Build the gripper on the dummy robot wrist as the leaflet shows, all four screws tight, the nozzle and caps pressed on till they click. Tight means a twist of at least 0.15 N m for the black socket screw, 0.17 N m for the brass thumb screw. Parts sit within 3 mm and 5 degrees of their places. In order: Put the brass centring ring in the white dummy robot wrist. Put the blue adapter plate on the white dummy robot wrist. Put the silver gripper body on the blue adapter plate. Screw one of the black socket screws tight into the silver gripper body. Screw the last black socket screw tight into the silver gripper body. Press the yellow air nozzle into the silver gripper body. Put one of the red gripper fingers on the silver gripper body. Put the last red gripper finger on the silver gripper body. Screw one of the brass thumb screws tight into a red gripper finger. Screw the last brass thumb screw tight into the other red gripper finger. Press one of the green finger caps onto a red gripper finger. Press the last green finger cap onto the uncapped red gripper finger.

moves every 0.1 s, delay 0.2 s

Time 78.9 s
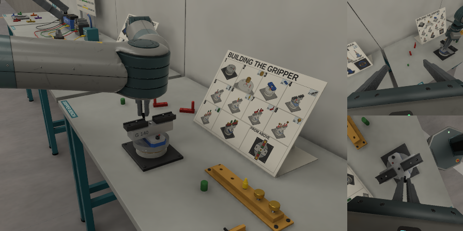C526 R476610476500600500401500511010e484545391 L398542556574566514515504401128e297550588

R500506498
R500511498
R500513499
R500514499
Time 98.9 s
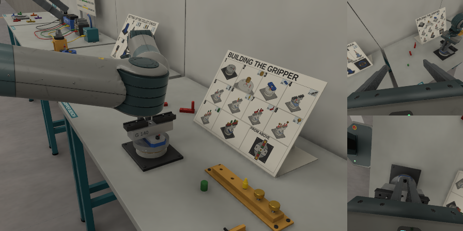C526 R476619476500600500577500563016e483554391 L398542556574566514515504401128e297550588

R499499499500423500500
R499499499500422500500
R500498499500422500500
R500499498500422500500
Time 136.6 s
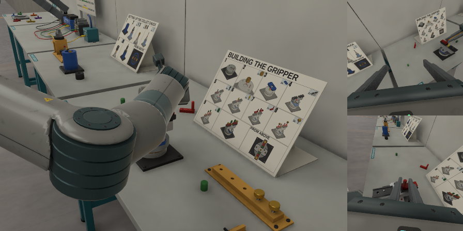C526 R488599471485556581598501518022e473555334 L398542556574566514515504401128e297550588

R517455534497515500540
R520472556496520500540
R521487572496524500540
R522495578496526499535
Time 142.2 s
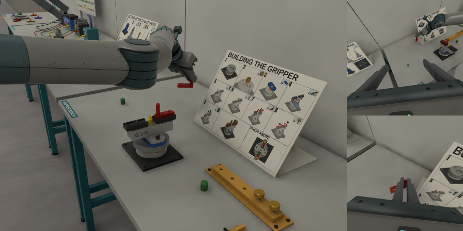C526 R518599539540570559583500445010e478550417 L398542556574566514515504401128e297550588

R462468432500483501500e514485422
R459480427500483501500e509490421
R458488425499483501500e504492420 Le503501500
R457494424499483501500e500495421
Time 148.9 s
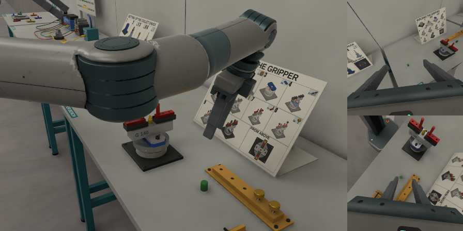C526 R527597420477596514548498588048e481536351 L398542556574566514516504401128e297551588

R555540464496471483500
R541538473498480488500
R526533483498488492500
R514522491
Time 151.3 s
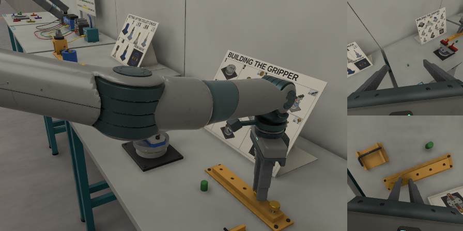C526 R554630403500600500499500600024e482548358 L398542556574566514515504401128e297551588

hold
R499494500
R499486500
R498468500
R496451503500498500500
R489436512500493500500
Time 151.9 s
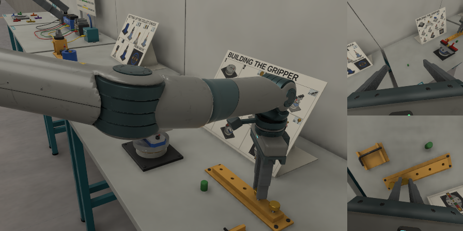C526 R554628404500600500499500600023e482548358 L398542556574566514515504401128e297551588

R481427522500486500500
R473426531500479500500
R468428537500473501500
R462435545500470501500
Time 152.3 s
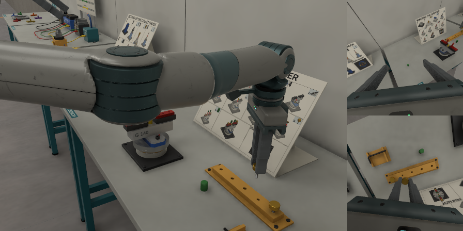C526 R551610408501600500491500600023e482540355 L398542556574566514515504401128e297551588

R457444552500468501500e503472518
R451457558500468501500
R447469562500467501500
R445482566500467501500
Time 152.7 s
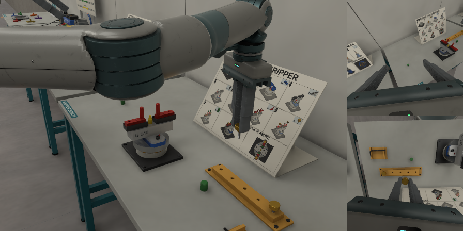C526 R539590422501600500460500592023e482530357 L398542556574566514516504401128e297551588

R444491567500467501500
R444497568500468500500
R444501568500468500500
R443504568500468500500
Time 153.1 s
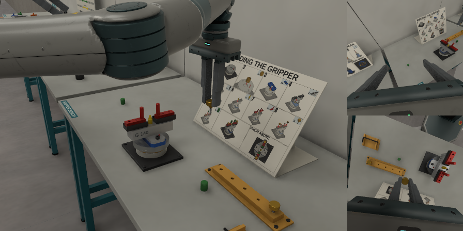C526 R523584442500600500431500572023e484526365 L398542556574566514516504401128e297551588

R444509566500469501500e501501551
R450518559500474501500e500507550
R458526549501481501500
R472529532501489500500
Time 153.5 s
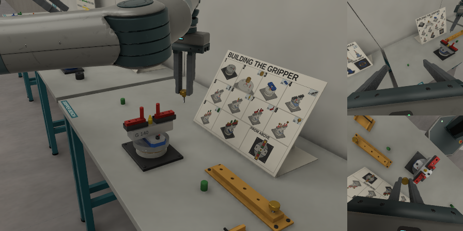C526 R506586464501600499410501545023e485526379 L398542556574566514516504401128e297551588

R485527517501494500500
R494518506
hold
hold
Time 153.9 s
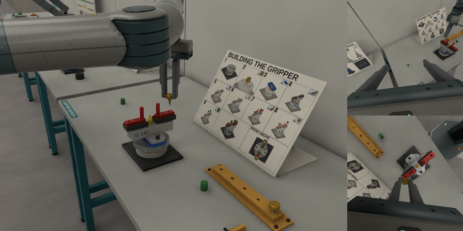C526 R497595474500600500405500532023e485530390 L398543556574566514516504401128e297551588

hold
hold
R499499498
R499500498
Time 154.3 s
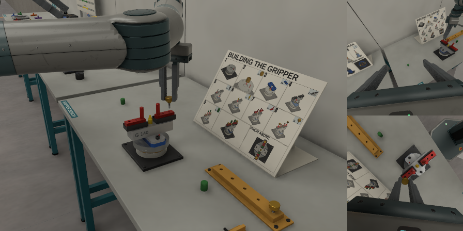C526 R497596475500600500405500532023e485531390 L397542556574566514515504401128e297551588

R499503497
R499506497
R500509497
R500510498
R500511498
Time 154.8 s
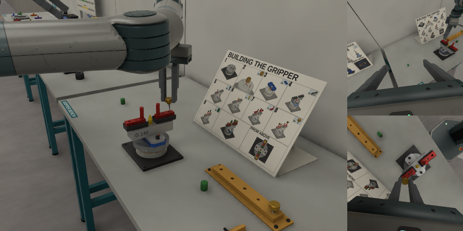C526 R496597475500600500405500532023e485532390 L397542556574566514515504401128e297551588

R500510499
R500510499501501500500
R499510499
hold
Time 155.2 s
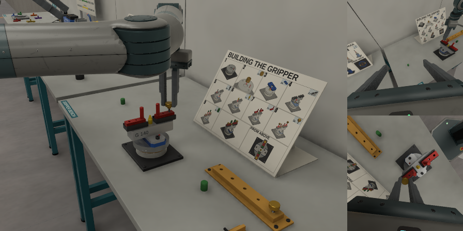C526 R497601474500600500405500532023e485534390 L398542556574566514515504401128e297551588

R499504498500500500500
hold
hold
R499501498500523500500
R499501498500546500500
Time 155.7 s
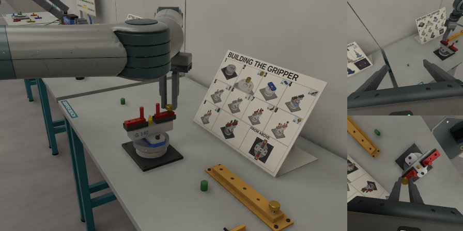C526 R497603475500600500405500532023e485535390 L398542556574566514515504401128e297551588

R500501498500566501500
R500501498500574501500
R500501498500577501500e500500502
R500501498500578501500
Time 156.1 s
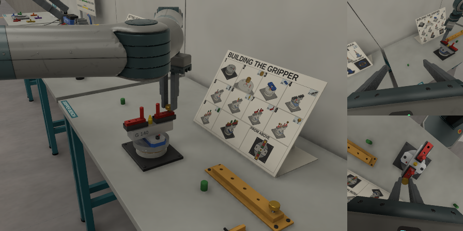C526 R497603475500600500423500563023e485536390 L398542556574566514515504401128e297551588

R499501498500578501500
R499501498500578501500
R499501498500578500500
R499501498500578500500
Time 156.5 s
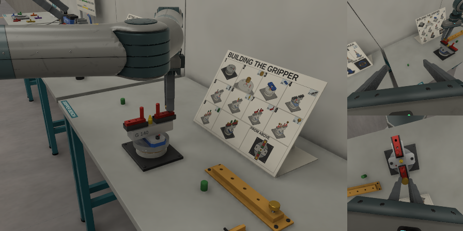C526 R497603474500600500494500600023e485535390 L397542556574566514516504401128e297551588

R499501498500578500500
R499501498500578501500
R499501498500578500500e500500501
R499501498500579500500
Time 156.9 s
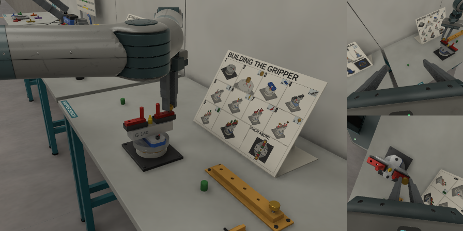C526 R497603474500600500570500571023e485536390 L398542556574566514515504401128e297551588

R499501498500578500500
R499501498500578500500
R499501498500578500500
R499501498500578500500
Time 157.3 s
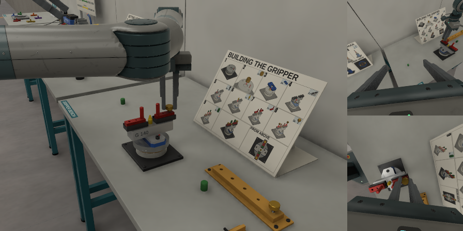C526 R497603474500600500600500495023e485535390 L397542556574566514516504401128e297551588

R499501498500578500500
R499501498500578500500e500500501
R499501498500578500500
R499501498500579500500
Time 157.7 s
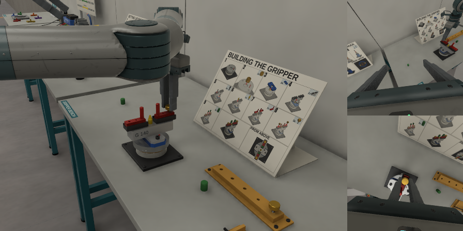C526 R496603474500600500564500423023e485536390 L397542556574566514516504401128e297551588

R499501498500579500500
R499501498500578500500
R499501498500578500500
R499501498500577500500
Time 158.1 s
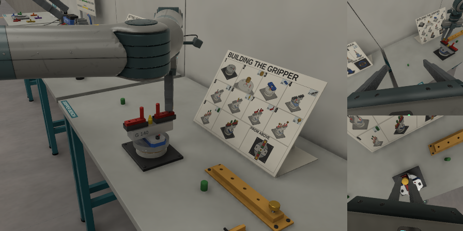C526 R496603474500600500485500401023e485536390 L397542556574566514516504401128e297551588

R499501498500573500500
R499501498500564500514e500500502
R499501498500545500506
R500500499500521500500
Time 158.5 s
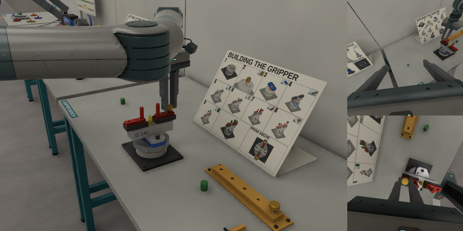C526 R496603475500600500417500444023e485536390 L398542556574566514515504401128e297551588

R500498499501487500500
R500499499500457500500
R500499499500436500500
R500499498500427500500
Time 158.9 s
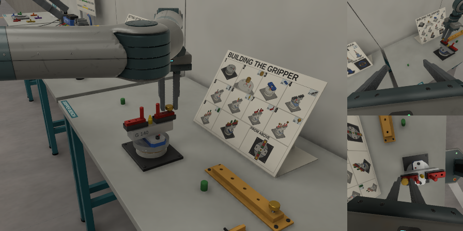C526 R496604474500600500403500474029e485536390 L398542556574566514515504401128e297551588

R500499499501424500500
R499499499501423500500
R499499499501423500500
R499499498500423500500e500497503
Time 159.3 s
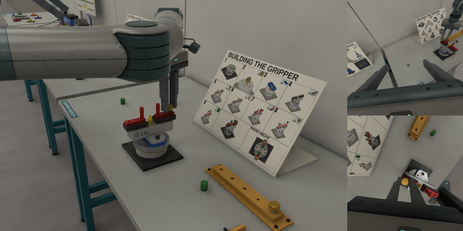C526 R496604474500600500444500417029e485536390 L398542556574566514515504401128e297551588

R500499498500423499500
R500499499500422499500
R500499499501422500500
R500499498500423500500
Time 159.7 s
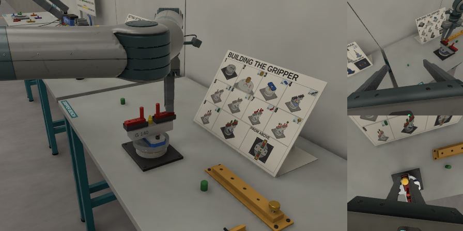C526 R496604474500600500524500403029e485536390 L398542556574566514515504401128e297551588

R500499498500423500500
R499499498500423500500
R499499499500422500500
R499499499500423500500
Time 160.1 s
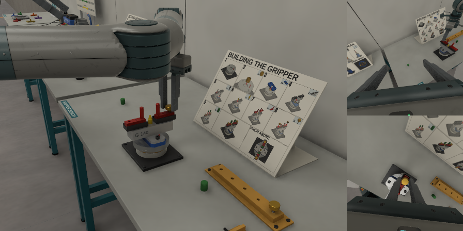C526 R497604474500600500588500453029e485536390 L398542556574566514515504401128e297551588

R500498499501423500500
R500498499501423500500
R500499498500423500500e500498501
R499499498500422500500
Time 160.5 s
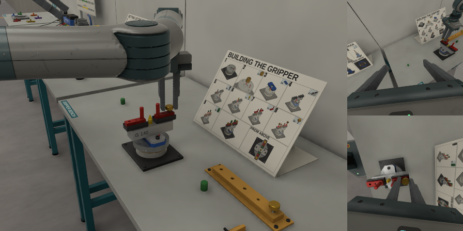C526 R496604474500600500594500534029e485536390 L398542556574566514515504401128e297551588

R499499498500422500500
R499499499500422500500
R500499499500423500500
R500499499500423500500
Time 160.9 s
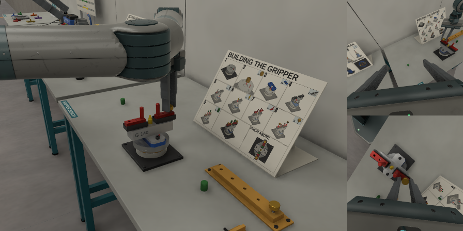C526 R496603474500600500538500593029e485536389 L398542556574566514515504401128e297551588

R500499499500423500500
R499499498500424500500
R499499498500428500500
R500499498500437500500
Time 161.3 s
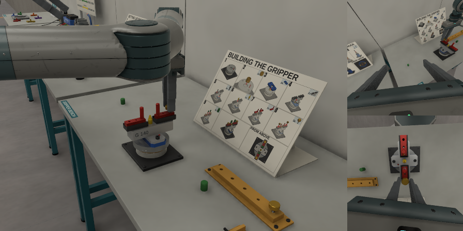C526 R496603474500600500457500590029e485536390 L398542556574566514515504401128e297551588

R500499499501456500500
R500499499501475500500
hold
R499499498500497499471
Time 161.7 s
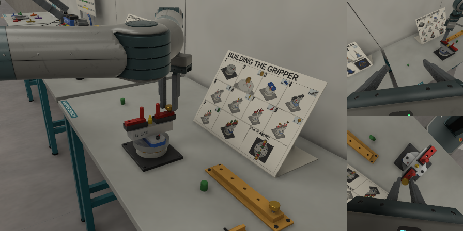C526 R496603474500600500409500541029e485536390 L398542556574566514515504401128e297551588

hold
hold
hold
hold
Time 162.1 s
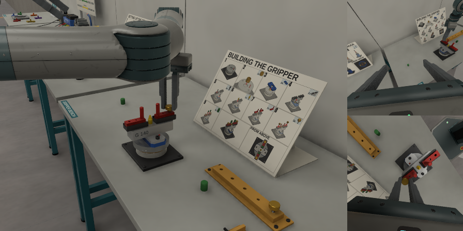C526 R496603474500600500405500532023e485536389 L398542556574566514515504401128e297551588

hold
R500499499500523500500e500497503
R500500499500547500500
R500500499500566500500
R500500499500574500500
R500500499500576500500
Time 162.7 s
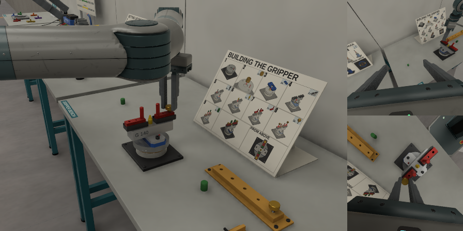C526 R496603474500600500413500548023e485536389 L397542556574566514515504401128e297550588

R500500499500577500500
R500500499500577500500
R500500498500578501500
R500500498500578501500e500499502
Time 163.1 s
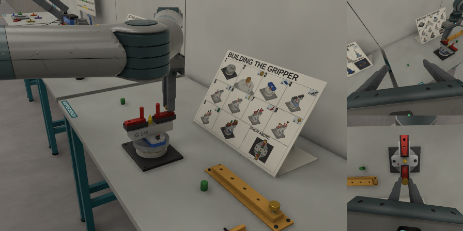C526 R496603474500600500474500597023e485536389 L397542556574566514515504401128e297551588

R500500498500578501500
R500500498500577500500
R500500498500577500500
R500500498500577500500
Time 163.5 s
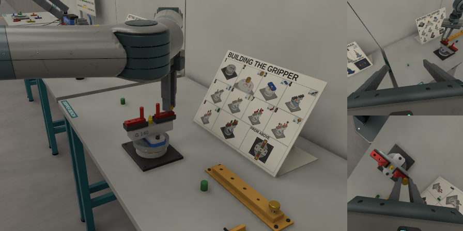C526 R496603475500600500555500584023e485536390 L397542556574566514515504401128e297550588

R500500498500578501500
R500500498500578501500
R500500498500578501500
R499500498500577501500e500499502
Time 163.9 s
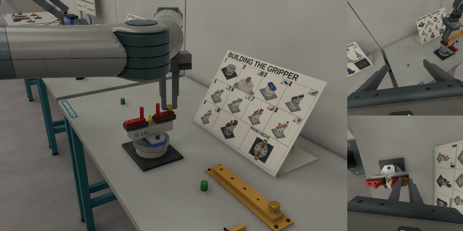C526 R497603475500600500599500516023e485536390 L397542556574566514516504401128e297550588

R499500498500577501500
R499500498500577501500
R499500498500578501500
R499500498500578501500
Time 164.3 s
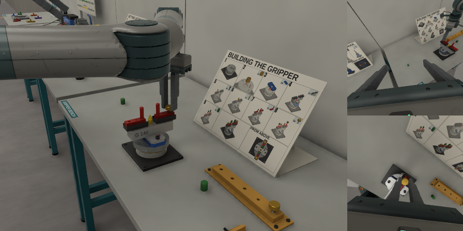C526 R497604475500600500578500437023e485536390 L397542556574566514515504401128e297550588

R499500498500578500500
R499500498500577500500
R499500498500577500500
R499500498500577500500
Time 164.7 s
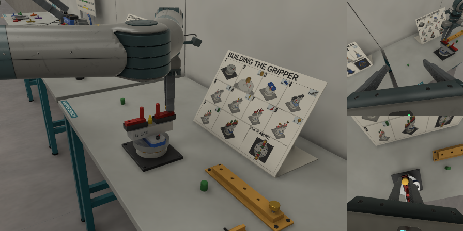C526 R497604474500600500505500400023e485536390 L398542556574566514515504401128e297550588

R499500498500576500500e500499501
R499500499500572500500
R499500499500563500514
R499500499500544500506
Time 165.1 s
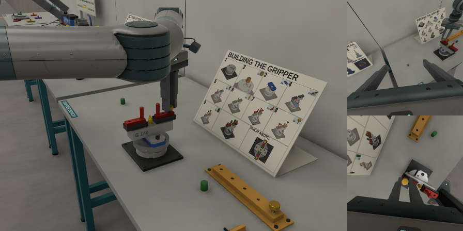C526 R497604474500600500430500429023e485536390 L398542556574566514515504401128e297550588

R499500499501525500500
hold
R500498499500499500500
R500498498500477500500
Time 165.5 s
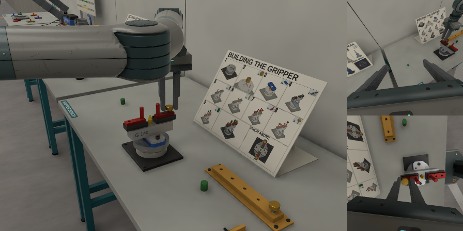C526 R496604474500600500403500477029e485536390 L398542556574566514515504401128e297551588

R500498499500454500500
R500499499500436500500
R499499499500427500500
R499499498500424500500
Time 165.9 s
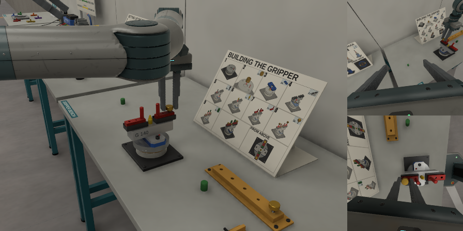C526 R497604474500600500408500462029e485536390 L397542556574566514515504401128e297550588

R499499498501423500500
R500499499501423500500
R500499499501423500500e500498501
R500499499501423499500
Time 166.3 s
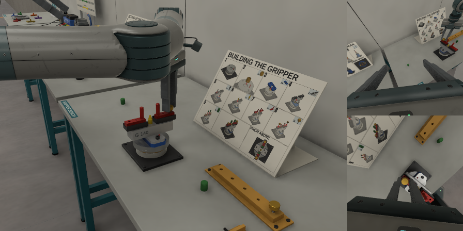C526 R496604474500600500463500407029e485536390 L398542556574566514515504401128e297550588

R499499499500422499500
R499499498500422500500
R500499498500422500500
R500499498500423500500
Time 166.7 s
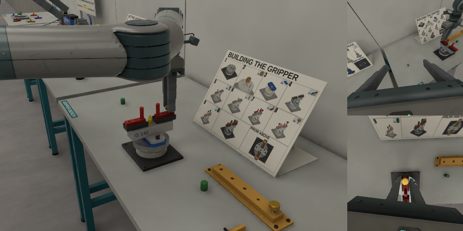C526 R497604474500600500544500410029e485536390 L398542556574566514515504401128e297550588

R500499499501423500500
R499499499501423500500
R499499499500423500500
R499499499500423500500
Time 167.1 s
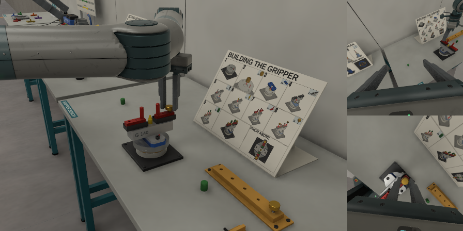C526 R497604474500600500596500472029e485536390 L398542556574566514515504401128e297550588

R500499499500422500500
R500499499500422500500e500498502
R500500498500422500500
R500499498500423500500
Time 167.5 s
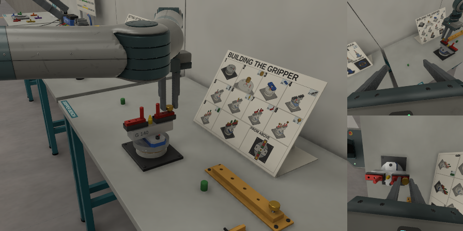C526 R496603474500600500585500552029e485536390 L398542556574566514515504401128e297550588

R499499498500423500500
R499499499501423500500
R499499499501423500500
R500499499500423500500
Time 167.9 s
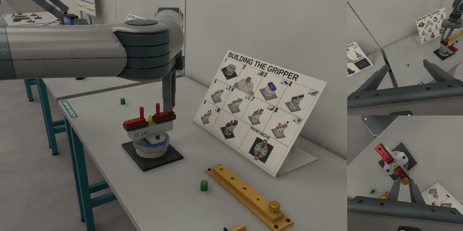C526 R497604474500600500518500598029e485536390 L398542556574566514515504401128e297551588

R500499498500424500500
R500499499500428499500
R499499499500437500500e500498502
R499499499500456500500
